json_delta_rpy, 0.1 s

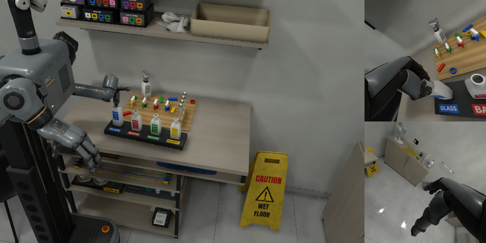R 390 -410 1434, 0 0 -100, 100 0 0, 96, tips 17 -13 122, 29 106 123, 6 107 125, -18 107 121. L 182 439 1026, -3 0 -100, 31 -95 -1, 15, tips 17 -29 123, 25 -59 124, 6 -62 125, -14 -43 56. Base. Camera 758 -987 2051, -11 79 -61, 99 16 4

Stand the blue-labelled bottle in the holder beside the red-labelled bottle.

{"left": {"position": {"x": -0.4, "y": -0.5, "z": -1.8}, "grip": 0.00}}
